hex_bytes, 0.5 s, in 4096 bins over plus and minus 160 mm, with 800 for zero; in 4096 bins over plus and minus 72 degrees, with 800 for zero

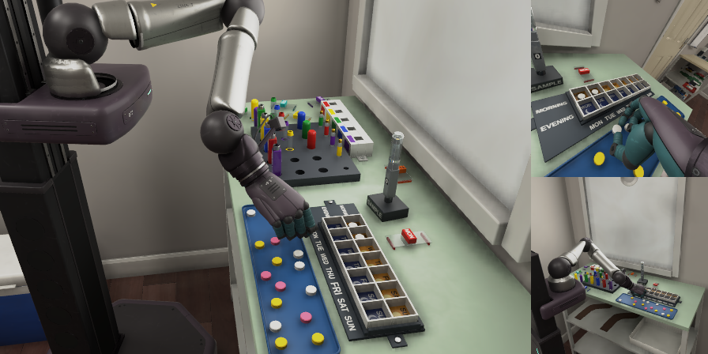R 57 540 700, 24 96 15, 66 -5 -75, 5, tips 18 32 107, 18 60 108, 7 44 70, -10 40 62, -21 39 56. Base. Camera 571, 0 51 86, 100 1 0

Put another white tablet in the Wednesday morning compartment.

A5EC8691F8025ED6EFFCD8008008008087F37FD8008007EB80180C7F27FC8077F3800800800
